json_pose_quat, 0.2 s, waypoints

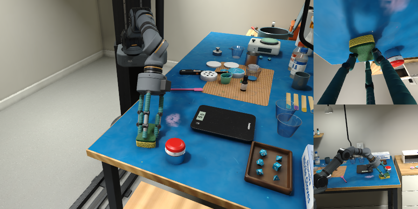R 850 41 32, 56 -15 -82, -17 94 -29, 48. Base. Camera 1493 24 543, -85 7 -53, 8 100 0
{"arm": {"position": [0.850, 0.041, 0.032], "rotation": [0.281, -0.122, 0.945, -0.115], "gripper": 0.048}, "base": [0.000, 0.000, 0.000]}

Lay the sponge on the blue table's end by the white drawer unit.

{"arm": {"position": [0.853, 0.038, 0.029], "rotation": [0.282, -0.122, 0.945, -0.117], "gripper": 0.047}}
